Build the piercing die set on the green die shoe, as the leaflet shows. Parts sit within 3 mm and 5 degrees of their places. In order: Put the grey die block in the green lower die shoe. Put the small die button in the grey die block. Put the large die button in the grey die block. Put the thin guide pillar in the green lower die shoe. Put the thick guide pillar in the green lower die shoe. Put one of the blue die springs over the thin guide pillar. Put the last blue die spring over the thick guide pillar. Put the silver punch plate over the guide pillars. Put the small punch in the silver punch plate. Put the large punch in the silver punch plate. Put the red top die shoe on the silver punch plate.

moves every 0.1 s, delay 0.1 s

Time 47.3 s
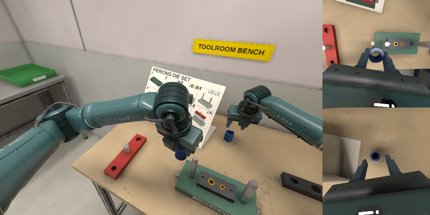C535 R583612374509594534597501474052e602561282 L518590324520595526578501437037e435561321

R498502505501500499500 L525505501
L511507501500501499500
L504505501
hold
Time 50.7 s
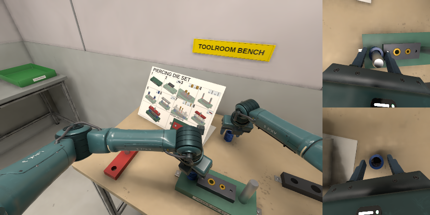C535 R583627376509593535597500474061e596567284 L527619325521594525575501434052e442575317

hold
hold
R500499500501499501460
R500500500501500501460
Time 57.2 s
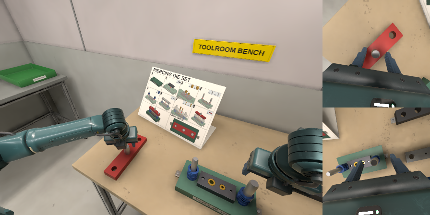C535 R572596303520593531584500445076e626557254 L461620352495593537599500513052e397569301

R555510483499537500500e513492465
R553517477499540499500
R549520472500541499500
R544522467500541499500
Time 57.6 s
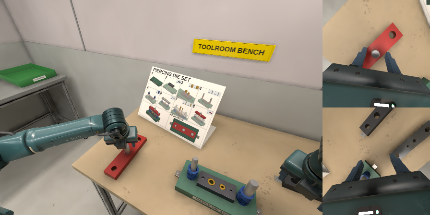C535 R594600295533593516543500410076e632553239 L461620352495593537599500513052e397569301

R541523463500540500500
R536525460500540500500
R532526457500540500500
R526525459500535500500
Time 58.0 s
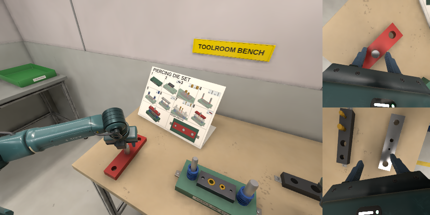C535 R611610279536593494485500401076e634551223 L461620352495593537599500513052e397569301

R520524463499529499500
R512519474499518500500
R506514485500508500500
R502507494
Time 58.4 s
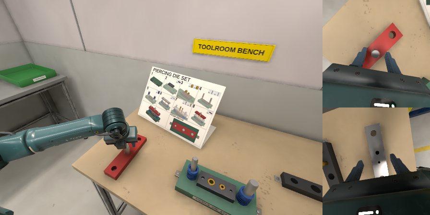C535 R618619266532593481451500413076e634547213 L461620352495593537599500513052e397569301

hold
R500500500
hold
R500501500
R500506500
R500512500
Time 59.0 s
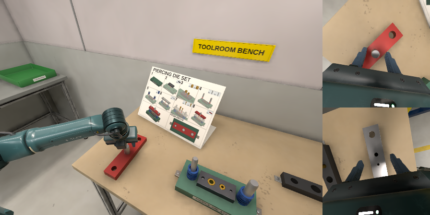C535 R619621265533593481450500413076e634546212 L461620352495593537599500513052e397569301

R501521501
R501526501
R500523500
R500516500
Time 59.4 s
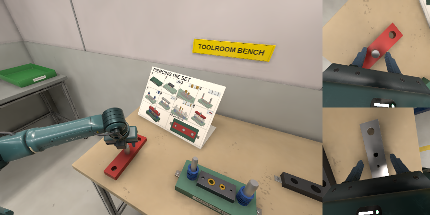C535 R619629265533593481451500413076e634549214 L461620352495593537599500513052e397569301

R500509500
R500503500
hold
hold
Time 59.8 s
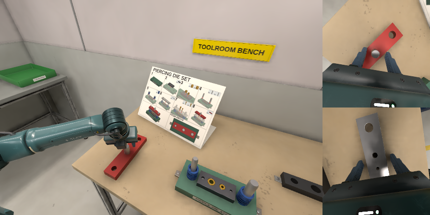C535 R619633265533593481450500413076e634551215 L461620352495593537599500513052e397569301

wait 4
R501500500500500501460
R501500500500500501460
R500500500500500500460
R500500500500500500460
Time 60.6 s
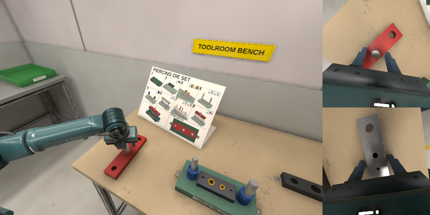C535 R619633265532593481451499413063e634551215 L461620352495593537599500513052e397569301

R500500501500500500460
R500500501500500500490
R500498501500500500490
R500494501500500500490
R498485504500497500500
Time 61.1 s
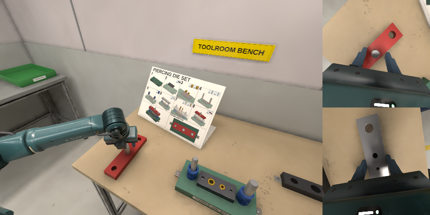C535 R619633265532593481451499413054e634551215 L461620352495593537599500513052e397569301

R496471508500492499500
R492464515500484499500
R488462521500474499500
R485467525501468500500
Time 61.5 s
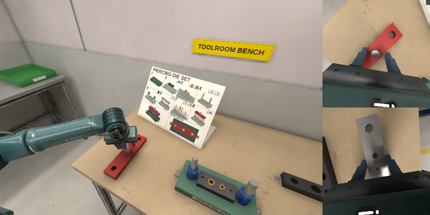C535 R618624268534593485462499408054e634549214 L461619352495593537599500513052e396569301

R484472525501466500500
R483476525500465500500
R481476525500465499500
R479477525501465499500
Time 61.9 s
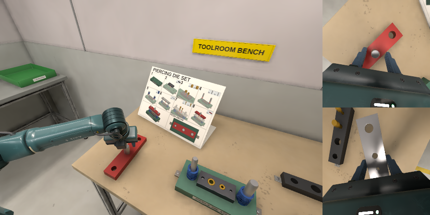C535 R611613279536593504511500401054e634549216 L461620352495593537599500513052e396569301

R478478525501466500500e501497509
R476480524500466500500
R475480523500465499500
R473481522501465500500
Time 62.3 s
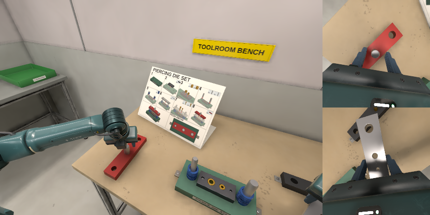C535 R602605289529593522559500419054e634549220 L461620352495593537599500513052e396569301

R472480522501465500500
R472482520501466500500
R471483519501466500500
R469484518501465500500
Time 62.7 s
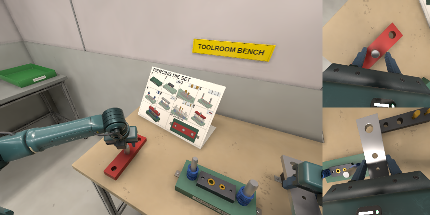C535 R590599299514593533592501460054e634549225 L461620352495593537599500513052e396569301

R468484517501465499500
R467485515501465499500
R467486514501466500500e497500522
R466487512501466501500e495500524
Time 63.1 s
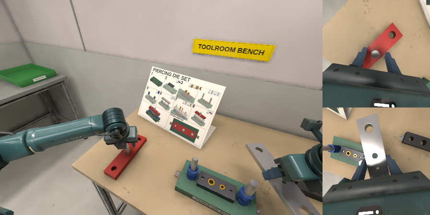C535 R577594306496593536599500511054e633551234 L461620352495593537599500513052e396569301

R466488510501465500500e493501527
R465491509501465500500e491504529
R464493508501465500500e489503531
R464498506501468501500
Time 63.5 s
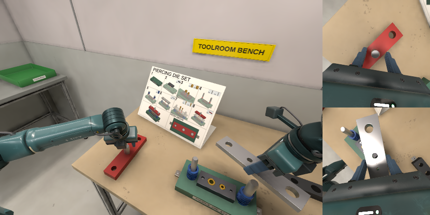C535 R562590311478593529580501559054e630552246 L461620352495593537599500513052e396569301

R464505505501471500500
R471510504501479500500
R483511502500489500500
R495508500
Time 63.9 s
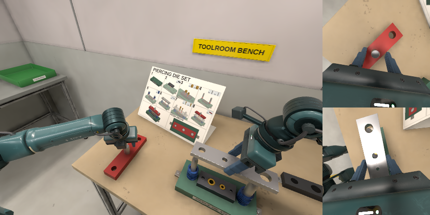C535 R548593313468593518549501587054e624556258 L461620352495593537599500513052e397569300

R499502499
R500498499501500501500
hold
hold
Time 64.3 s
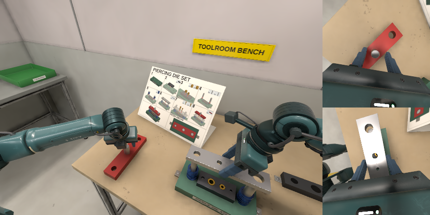C535 R546596314467593516546501589054e623557259 L461620352495593537599500513052e396569301

hold
hold
hold
R500496499
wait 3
R500497500
R499499500
R498500500
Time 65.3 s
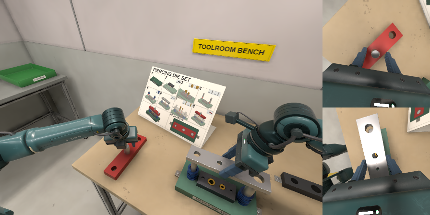C535 R546596314467593517546501589054e623557259 L461620352495593537599500513052e396569301

R499501500501501500500
R500501500
R500502499
R500502499
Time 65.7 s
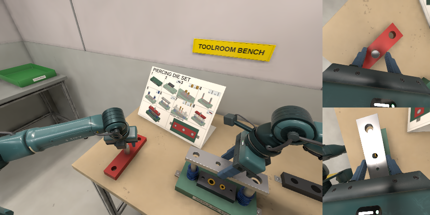C535 R546598314467593518547500588054e623558259 L461620352495593537599500513052e396569301

R500502499
R500502499
R500502499
R500502500
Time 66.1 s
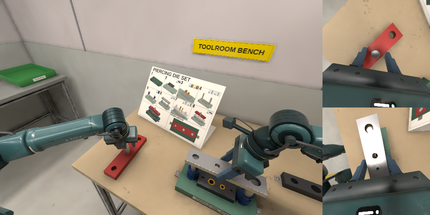C535 R546601314467593518547500588054e623559259 L461620352495593537599500513052e396569301

R500501500
R500501499
R500501499
R500502499
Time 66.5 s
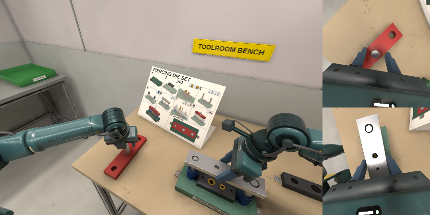C535 R545603314467593518547500588054e623560258 L461620352495593537599500513052e396569301

R500502499
R500502499
R500502500
R500502500
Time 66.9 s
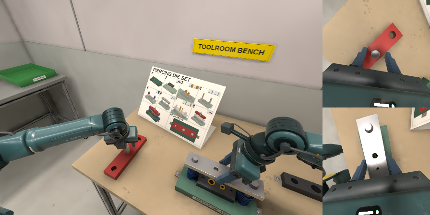C535 R545605314467593518547500588054e623561258 L461620352495593537599500513052e396569301

R500502499
R500501499
R500501499
R500502499
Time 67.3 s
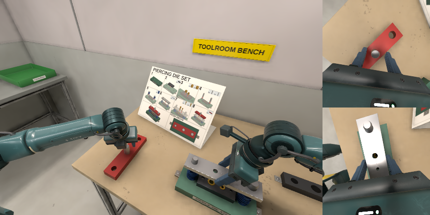C535 R545608314467593518547500588054e623562258 L461620352495593537599500513052e396569301

R500502499
R500502499
R500501500
R500502500
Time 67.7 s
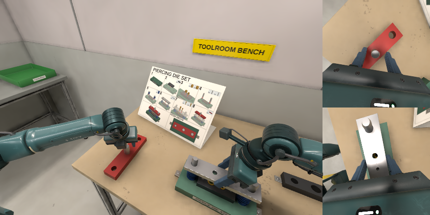C535 R546610314467593518547500588054e623563257 L461620352495593537599500513052e396569301

R500502499
R500502499
R500501499
R500500499
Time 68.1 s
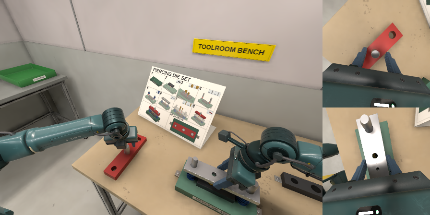C535 R546613314467593518547500588054e622564257 L461620352495593537599500513052e396569301

R500499499500500501500
hold
hold
R500501500500500500515
R500501500500500500514
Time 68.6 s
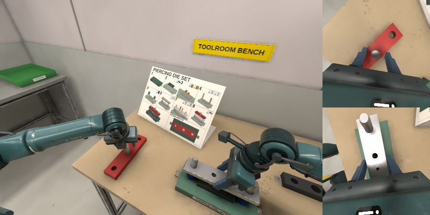C535 R546613314467593517547500588054e622564257 L461620352495593537599500513052e397569301

R500500499
R500498499
R500496500
R501493500
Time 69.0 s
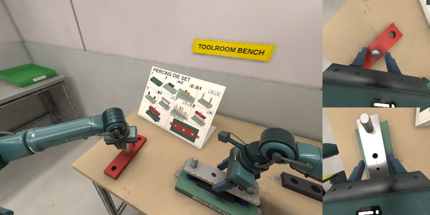C535 R545613314467593518547500588068e622564257 L461620352495593537599500513052e397569301

R501489500
R502484500500501500500
R511476503500504500500
R524471506500510500500
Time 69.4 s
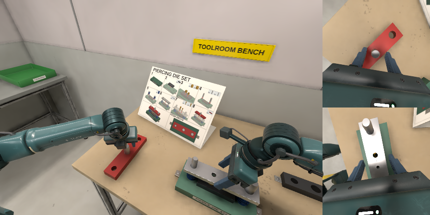C535 R546608314467593518547500588068e623563257 L461620352495593537599500513052e397569301

R539475508500521500500
R550483509499530500500e516483472
R556490509500534500500
R558494508500536500500
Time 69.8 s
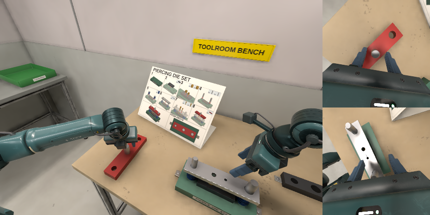C535 R561598317473593526570500572068e628556250 L461620352495593537599500513052e397569301

R558497505500536500500
R558499503500536500500
R558501500500536499500
R559503498499537499500
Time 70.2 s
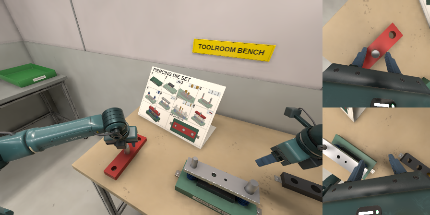C535 R586596319490593536596501526068e632552237 L461620352495593537599500513052e397569301

R558504495500537500500
R558505492500536500500
R557506489500536500500
R556507488500536499500
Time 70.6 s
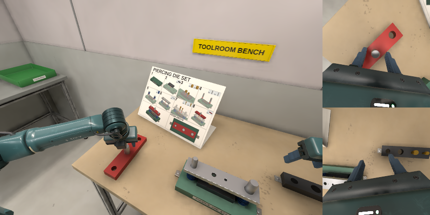C535 R611598317510593536596500473068e634550228 L461620352495593537599500513052e397569301

R556509485500536499500
R555510483500537500500
R553512481499537500500
R551514480499535500500
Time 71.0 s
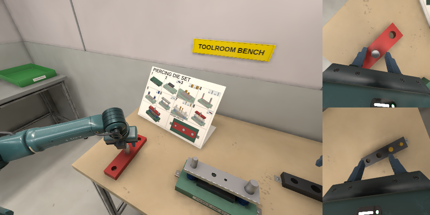C535 R635602311526593525569500427068e634549223 L461620352495593537599500513052e397569301

R545517480500528500500e500498496
R538518482500520499500e500498494
R525516488500511499500e500500496
R513513494e500501498
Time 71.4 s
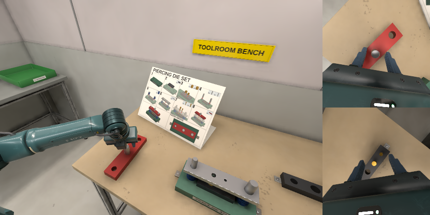C535 R654609303534593512533500406068e634550222 L461620352495593537599500513052e397569301

R504507498
R501502499
hold
hold
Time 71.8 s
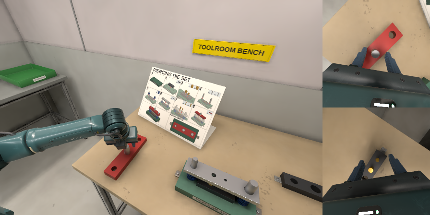C535 R657613301535593510529500404068e634550221 L461620352495593537599500513052e397569301

R500505500500500500468
R500511500
R500519500
R499523501
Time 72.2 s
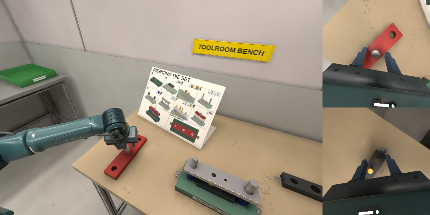C535 R657616301535593510529499404048e634550222 L461620352495593537599500513052e397569301

R499521501501499500500
R500515500
R500507499500500500500
hold
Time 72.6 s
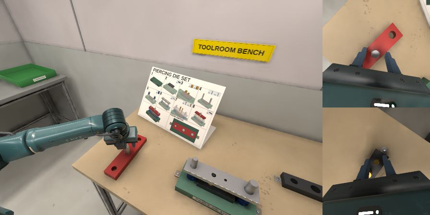C535 R657623301535593511530500405036e634552223 L461620352495593537599500513052e397569301

hold
hold
R500499500500500500464
hold
hold
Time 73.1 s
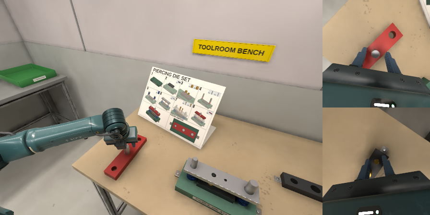C535 R657623301535593511530500405028e634552223 L461620352495593537599500513052e397569301

hold
hold
hold
R500497500
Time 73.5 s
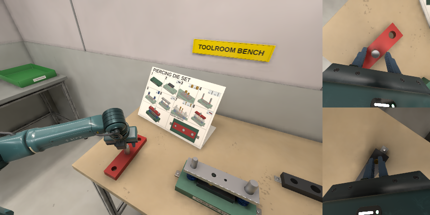C535 R657623301535593511530500405012e634552223 L461620352495593537599500513052e397569301

R500490500
R500480500
R500470500
R494464503500498500500
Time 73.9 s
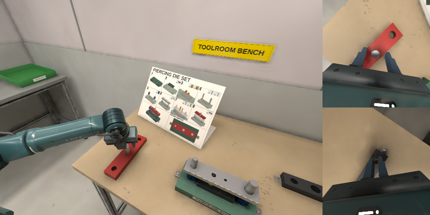C535 R657618301535593511530500405012e634551222 L461620352495593537599500513052e397569301

R483462508500495500500
R470466514500490500500
R460474517500485500500
R454482518500482500500
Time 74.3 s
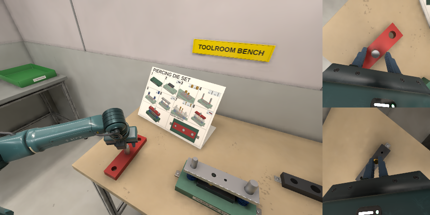C535 R648603305534593515540500408012e634549222 L461620352495593537599500513052e397569301

R451486518500480500500
R449489516499480500500e500500514
R449491514500480500500
R448492512500480500500
